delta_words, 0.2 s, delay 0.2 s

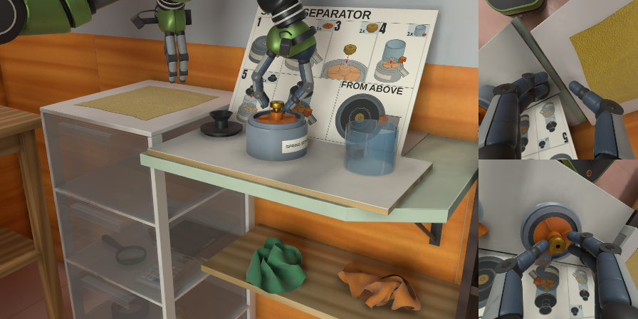R 67 243 949, -22 98 2, -97 -22 14, 28, tips 0 -23 145, 12 22 147, -12 22 146. L -145 218 1115, 0 100 0, -31 0 95, 32, tips 0 25 145, 12 -24 147, -12 -24 146. Camera 354, -1 35 94, 100 2 0

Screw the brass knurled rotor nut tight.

R right 2 ccw 20 tipright 1 close 1t500500500i500500500m500500500 L right 0 open 1t500500500i500500500m500500500
